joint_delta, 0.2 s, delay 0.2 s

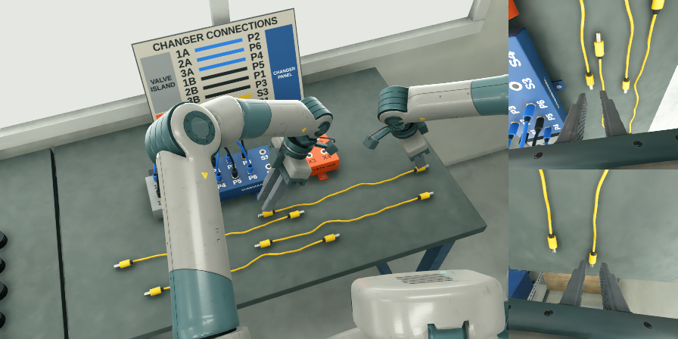R joints 115 40 -125 107 -92 89 -29, 598 -354 58, 4 -44 -90, 100 3 3, 24. L joints 115 1 -126 87 -61 86 -16, 569 56 61, -12 44 -89, -99 -9 10, 25. Torso joints 594. Base. Camera -70 203 1053, 59 -11 -80, -24 -97 -4

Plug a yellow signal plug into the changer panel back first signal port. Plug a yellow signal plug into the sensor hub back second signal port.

R496498491493486520466500 L491465496467507527499500
